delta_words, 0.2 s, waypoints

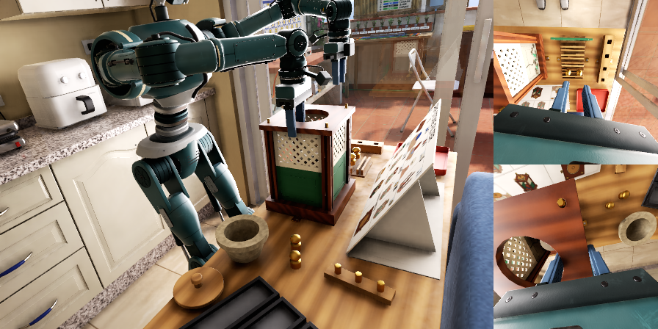R 95 281 773, 0 100 1, -53 1 -85, 44. L 278 232 1058, 0 100 0, 70 0 72, 26. Base. Camera 536, -5 43 90, 99 12 0

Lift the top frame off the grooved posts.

R right 0 tipaway 0 close 10
